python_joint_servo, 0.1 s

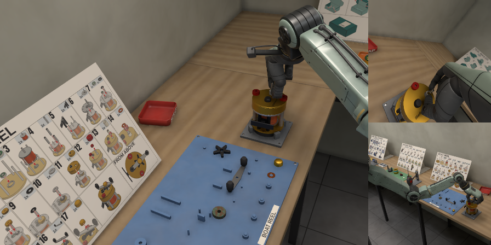R joints 4 40 69 -16 -76 27, 818 -89 109, 0 0 -100, 85 -52 0, 8, tips 22 36 129, 24 73 131, 8 53 82, -13 49 73. Torso joints 623. Base. Camera 185 474 635, 73 -33 -60, -47 -88 -8
arm.servo_j([0.068, 0.695, 1.209, -0.286, -1.325, 0.466])
arm.gripper.move(0.008)
arm.move_thumb(0.022, 0.036, 0.129)
arm.move_index(0.024, 0.073, 0.131)
arm.move_middle(0.008, 0.053, 0.082)
arm.move_ring(-0.013, 0.049, 0.073)
torso.move(0.623)
base.move(0.000, 0.000, 0.000)

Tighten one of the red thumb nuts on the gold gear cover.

arm.servo_j([0.068, 0.701, 1.228, -0.284, -1.349, 0.459])
arm.gripper.move(0.006)
arm.move_thumb(0.022, 0.038, 0.129)
arm.move_index(0.024, 0.074, 0.131)
arm.move_middle(0.008, 0.053, 0.088)
arm.move_ring(-0.013, 0.048, 0.078)
